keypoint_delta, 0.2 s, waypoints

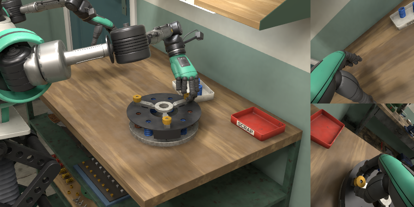R 109 704 1325, 0 100 -1, 44 -1 -90, 19, tips 15 27 124, 24 62 126, 6 61 124, -10 41 64, -21 40 58. L -191 647 1624, 1 100 0, -84 0 -55, 96, tips 15 12 123, 21 -106 124, 4 -106 125, -13 -107 122, -28 -104 102. Base. Camera 796, 0 48 87, 100 0 0

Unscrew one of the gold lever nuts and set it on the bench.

R501499500496500477502501521t501516496i498490497m500491497r500500497l501500498 L501500500499499500499500500 B500500500
